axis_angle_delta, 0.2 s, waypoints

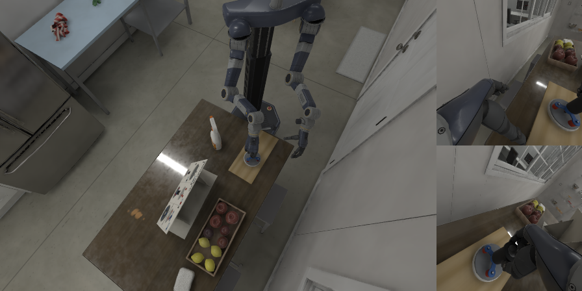R 638 -263 129, 1 0 -100, 93 -37 1, 16, tips 13 25 124, 16 69 125, 6 44 67, -10 40 59, -21 40 54. L 662 -52 134, -6 -61 -79, -99 -8 13, 96, tips 15 12 123, 21 -106 124, 4 -106 125, -13 -107 122, -28 -104 102. Base. Camera 1101 -509 1425, -40 4 -92, 22 97 -6

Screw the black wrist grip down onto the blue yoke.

right position: 0.0 0.1 -1.1; rotation: 0.00 0.04 -1.00 23.5; gripper: 0.1; thumb: 0.7 3.2 -1.2; index: 0.5 -3.3 -1.4; middle: 0.0 0.0 -0.3; ring: 0.0 0.1 -0.2; little: 0.0 0.1 -0.2
left position: 0.1 0.0 -0.1; rotation: 0.18 0.98 -0.02 0.1; thumb: 0.0 0.0 0.0; index: 0.0 0.0 0.0; middle: 0.0 0.0 0.0; ring: 0.0 0.0 0.0
base: 0.0 0.0 0.0
